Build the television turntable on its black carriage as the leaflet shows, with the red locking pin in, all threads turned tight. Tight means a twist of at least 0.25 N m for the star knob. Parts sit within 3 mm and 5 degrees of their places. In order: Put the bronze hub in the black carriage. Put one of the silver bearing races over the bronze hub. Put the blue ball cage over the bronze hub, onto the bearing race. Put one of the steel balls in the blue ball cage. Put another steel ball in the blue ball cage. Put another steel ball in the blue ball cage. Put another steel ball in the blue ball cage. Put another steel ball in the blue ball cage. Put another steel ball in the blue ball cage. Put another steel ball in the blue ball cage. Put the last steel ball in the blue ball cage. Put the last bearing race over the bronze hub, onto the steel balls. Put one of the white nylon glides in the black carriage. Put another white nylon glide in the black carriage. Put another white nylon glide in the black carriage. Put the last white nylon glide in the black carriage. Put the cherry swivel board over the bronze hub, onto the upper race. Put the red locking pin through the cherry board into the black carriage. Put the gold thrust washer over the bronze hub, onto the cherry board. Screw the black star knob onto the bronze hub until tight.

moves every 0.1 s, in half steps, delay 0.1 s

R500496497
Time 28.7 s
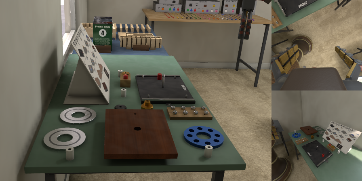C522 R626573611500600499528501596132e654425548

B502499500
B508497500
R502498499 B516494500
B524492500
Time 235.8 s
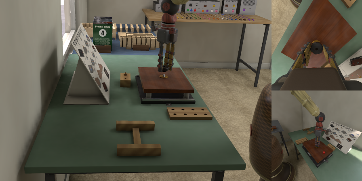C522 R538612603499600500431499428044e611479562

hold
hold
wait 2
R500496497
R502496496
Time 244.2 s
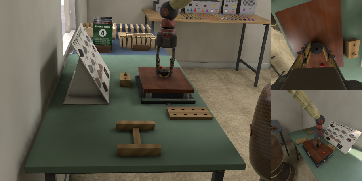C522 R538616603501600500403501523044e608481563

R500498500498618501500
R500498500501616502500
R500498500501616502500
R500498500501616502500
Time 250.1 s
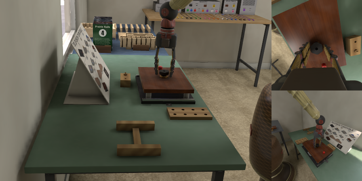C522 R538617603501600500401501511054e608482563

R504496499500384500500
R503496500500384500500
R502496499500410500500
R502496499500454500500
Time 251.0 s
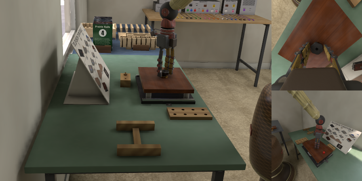C522 R538617603501600500433501426054e608482563

R502496499
hold
hold
hold
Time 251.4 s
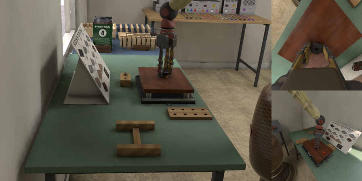C522 R538617603501600500433501426045e608481563

hold
R503496500500526500492
R503496500501570502500
R503496500501602502500
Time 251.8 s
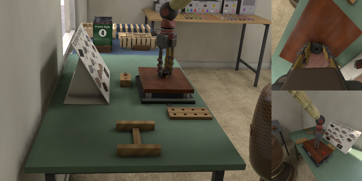C522 R538617603501600500423501436044e608481563

R502496499500614500500
R502496499500618500500
R502496499501616502500
R502496499501616502500
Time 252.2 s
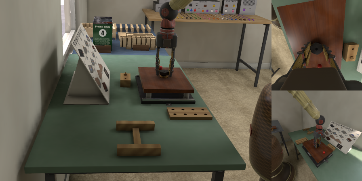C522 R538617603501600500401501512044e608481563

R502496499500616500500
R502496499500616503500
R502496499501616502500
R502496499501616502500
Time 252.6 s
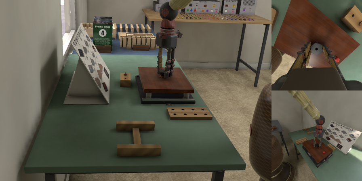C522 R538617603501600500442501582044e608481563

R500496500501616502500
R500496500501616502500
R500496500501616502500
R500496500501616502500
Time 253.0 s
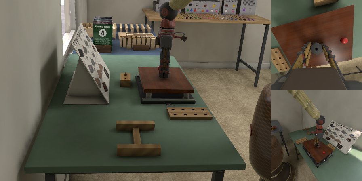C522 R538617603501600500522500597044e608481563

R500496500501616502500
R500496500501616502500
R501496502503616500500
R501496502503616500500
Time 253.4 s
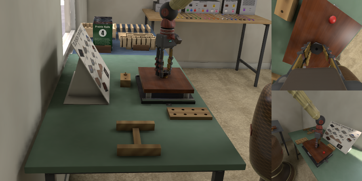C522 R538617603501600499587500549044e608482563

R501496502503616500500
R501496502503616500500
R501496502503614500500
R501496502500614500500
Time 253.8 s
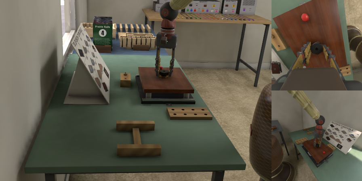C522 R538617603501600500595499467044e608481563

R501496502500616500500
R501496502500616500500
R503496500500616500500
R503496500501616502500
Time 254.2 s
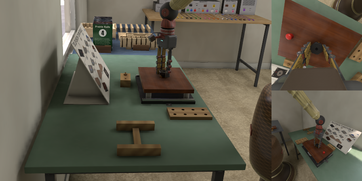C522 R538617603501600500540499408044e608481563

R503496500500616500500
R503496500500590500500
R503496500502546499500
hold
